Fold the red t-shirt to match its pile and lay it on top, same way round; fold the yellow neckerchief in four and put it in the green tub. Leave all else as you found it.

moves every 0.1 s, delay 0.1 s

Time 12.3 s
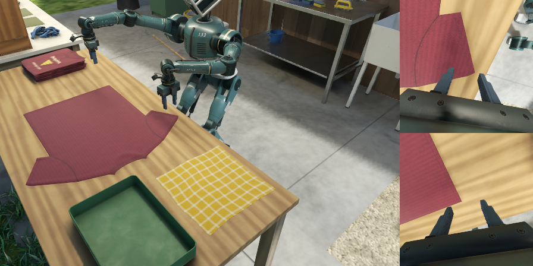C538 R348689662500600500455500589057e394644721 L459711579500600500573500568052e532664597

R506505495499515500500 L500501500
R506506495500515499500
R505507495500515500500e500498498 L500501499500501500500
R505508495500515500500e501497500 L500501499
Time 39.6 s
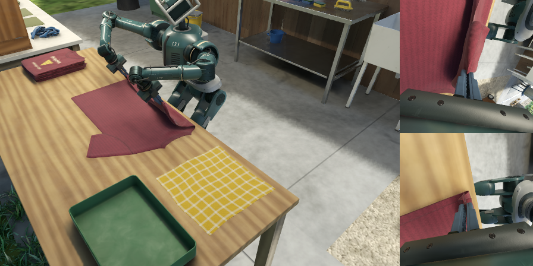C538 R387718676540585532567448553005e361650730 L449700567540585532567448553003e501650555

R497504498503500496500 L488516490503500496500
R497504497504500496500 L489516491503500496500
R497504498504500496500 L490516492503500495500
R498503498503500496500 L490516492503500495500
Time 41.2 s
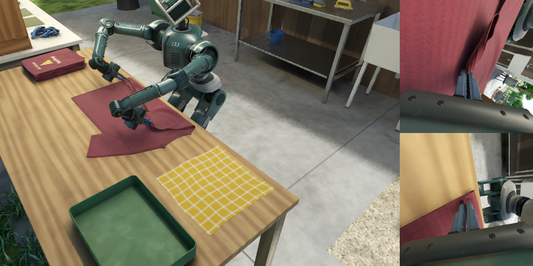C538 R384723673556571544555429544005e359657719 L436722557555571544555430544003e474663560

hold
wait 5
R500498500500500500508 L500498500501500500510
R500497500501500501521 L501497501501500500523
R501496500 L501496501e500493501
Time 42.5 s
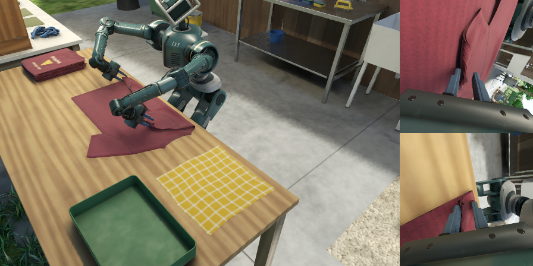C538 R384721673555571544556429544026e359656719 L436720558555571544555429544026e474661560

hold
R497500498499500500500 L497500497499500500500
R494499495499500501504 L493499494499500501504
R489498492498500502500e501495494 L488498490498500502500e485498508
R486496489498500503505 L486497487498500503505e481495511
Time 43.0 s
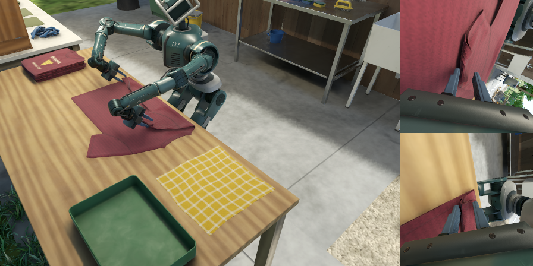C538 R382721671554572543557431545030e359655718 L434720555554572543556431545030e470661561

R483494486497500503500 L483495486497500503500e476496514
R482493485496500504504 L482494485496500504504e477498514
R481493485495500506500 L482493486494501506500
R481492484493500508504 L484492486493501508504
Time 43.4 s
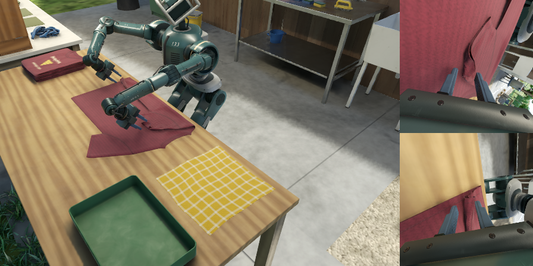C538 R374718665549578539561437548037e360653715 L426718549550578539561437548038e462660567

R481491484492500510500 L485491487492500510500e505494498
R480489484492500510504 L486491488491500510504e510491496
R481488484491500510500 L487489489491500510500
R482487485491500510503 L487488490492500510503
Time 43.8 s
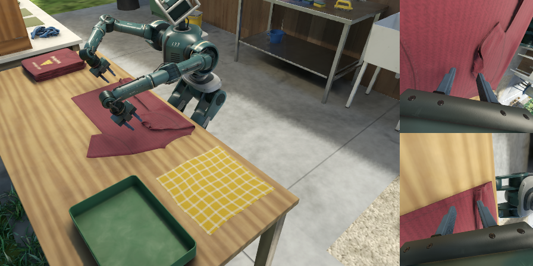C538 R366714658538588529569452555045e361649715 L420714544538588529569452555046e464656566

R484487487492500510500 L489488491493500510500
R486487489494500509500 L492490493493500508500
R489490491495500506500 L494492495495500506500
R492493494496500504500 L496493497496500505500
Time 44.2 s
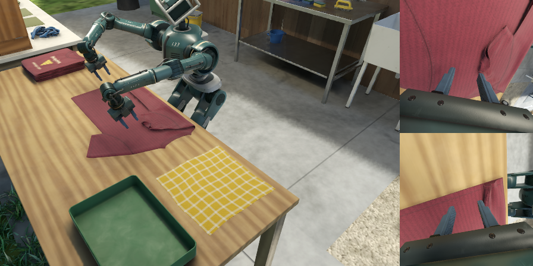C538 R360709654526594521574467559048e362646716 L417709541527594521574466559049e469651565

hold
R499499499500500501503
R500500500
hold
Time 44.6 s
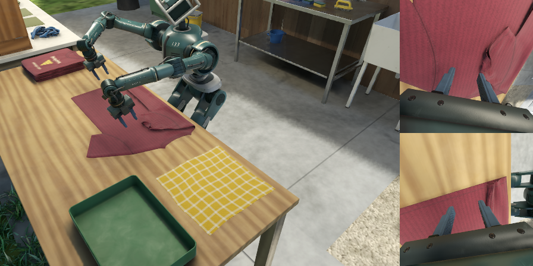C538 R359708653524595519574469559051e362646716 L416708541524595519575469559049e470650564

hold
hold
hold
R506501504 L505500505
R513501509499500500500 L511500511
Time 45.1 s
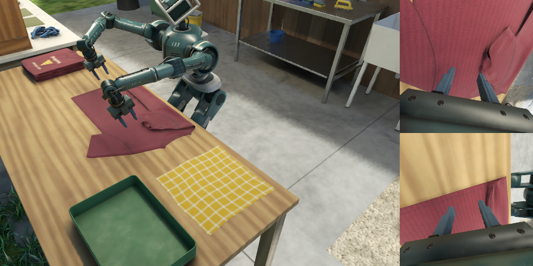C538 R360708654525595520574469559051e362646716 L417708542525595519574469559049e471649564

R522500514499500501500 L518500518
R527501517499500501500e502494521 L522501523499500501500e535486491
R532502521499500501500 L526503527e539486492
R534504522499500501500 L528504528500500501500
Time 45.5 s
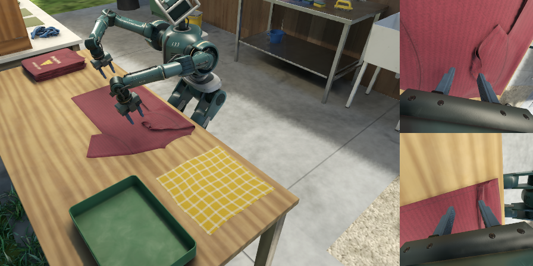C538 R371709661523596518575471560051e363644725 L426709550523596518575471560049e485644560

R533505522 L528505528500500501500e537502491
R530506520499500501500 L526506526500500501500
R527507519 L524507523500500501500
R525508518499500501500 L522508521499500501500
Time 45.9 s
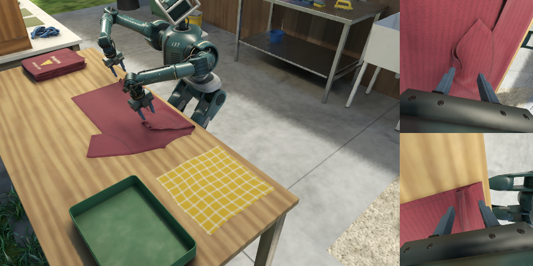C538 R384711669521596517575473560051e364645734 L437711561522596517575472560049e500645556

R522509516 L520510519499500501500
R519512515 L519512517
R515518512500500500500e500504506 L516516514
R512523510 L512520510e511514496
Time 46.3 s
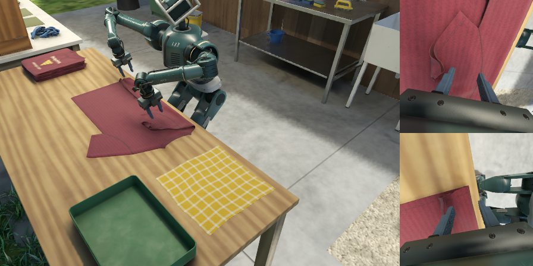C538 R392716675520597516576474560051e364646738 L445716568520597516576474560049e508647555

R508521506 L509519507
R505516504 L506515504
R502508502
R501503501 L501503501
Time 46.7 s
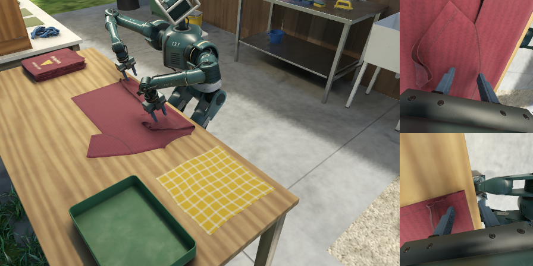C538 R395723678520597516576474560051e363649738 L448723570521596516575474560049e510651554

hold
R500500500
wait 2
R498500499 L498500498
R497500498 L496500496
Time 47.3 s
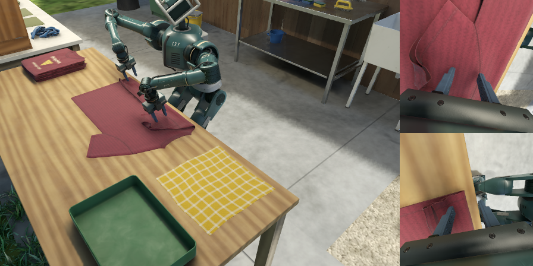C538 R395723677520597516576474560051e363649738 L448723570521596516575474560049e509651554

R495500496 L493500495
R494500495 L491500493
R492501494 L489500491
R491501493 L488500490
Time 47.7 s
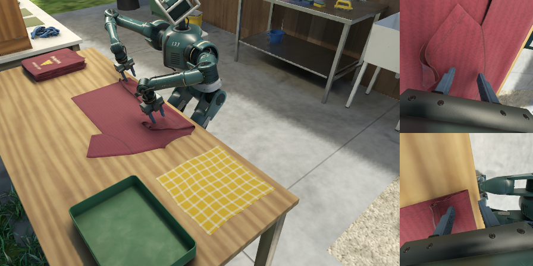C538 R392723675520597516576474560051e363649737 L444723567521596516575473560049e506651554

R490500492 L487500489
R490500492 L487500489500500501500
R490500492 L487500489
R490500491 L487501489
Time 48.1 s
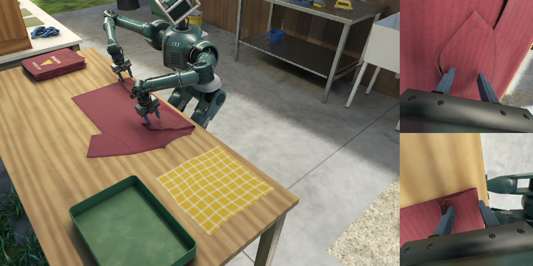C538 R388724672520597516576474560051e362649734 L439723563520597517576474560049e501652554

R489500491 L487501489
R489501491 L486500489e485498502
R489501491 L486500489
R489500491 L487500489
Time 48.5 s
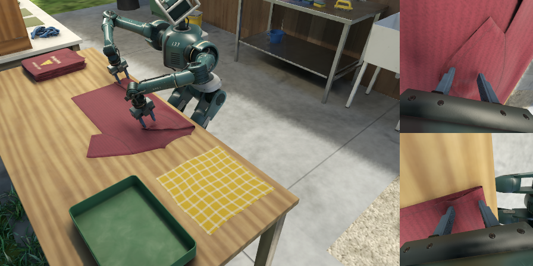C538 R383724668521597516576474560051e362649731 L433723558520597517576474560049e495652555

R489500491 L488501489
R489500491 L488500489
R489500491500500500497e500497492 L488500490
R489499492 L489499491
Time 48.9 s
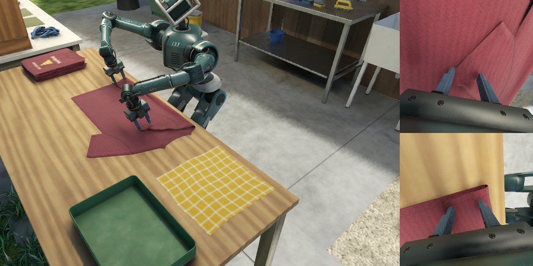C538 R379724665521597516576474560048e361649728 L427723554520597517576474560049e489653556

R489496492 L490496492
R490493493 L491493492
R490490493 L492491491
R489488494 L492490491
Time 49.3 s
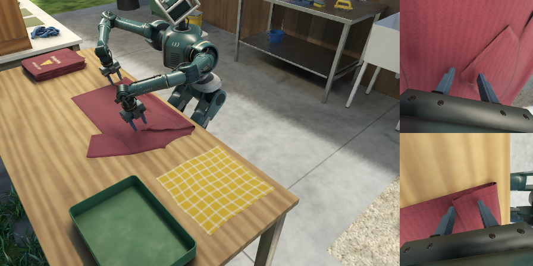C538 R374721662521597516576474560048e361648726 L423721550520597517576474560049e485653557

R490488494500500500503 L493489493
R492489495 L495489494
R494490497 L496491495e495495503
R495493498 L497494496e496495503
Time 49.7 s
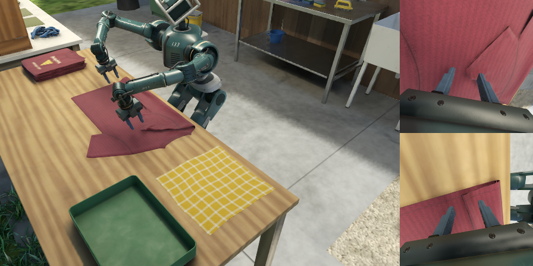C538 R370716660521597516576474560051e361647725 L421716548520597517576474560049e482652558

R498497499 L499497498
hold
L500500500
R500500500
B501500499
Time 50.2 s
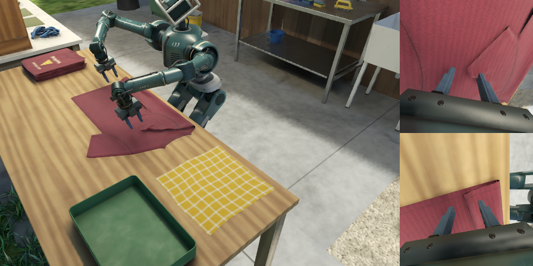C538 R370716659521597516576474560051e362647724 L421715547520597517576474560049e482651558

B506498489
B515494472
B525489455
B531487444
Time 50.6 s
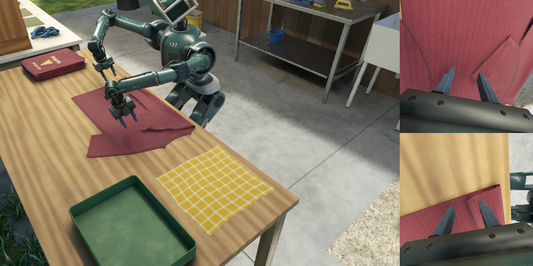C538 R363715666521597514580474554051e359647731 L405715550521597515580474554049e467651557

B532486442
B528488448
B520491463
B509496483
